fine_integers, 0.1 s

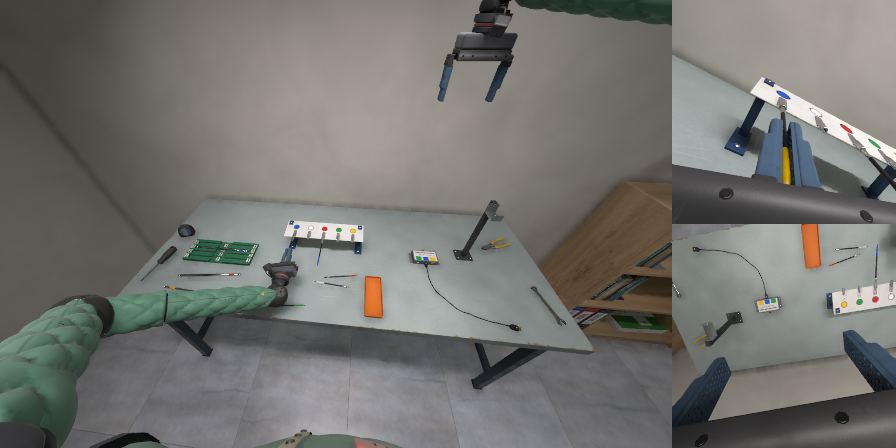R 800 -296 741, 0 0 -100, 0 100 0, 110. L 800 244 121, 100 -4 8, -6 -96 27, 5. Camera 150 4 879, 74 3 -67, 4 -100 0
80012,-29643,74135,-15,-31396,10,11000,79995,24396,12052,19738,2342,21280,537

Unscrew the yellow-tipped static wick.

79985,-29667,74158,-23,-31413,10,11000,79980,24514,12138,16772,7293,17828,13
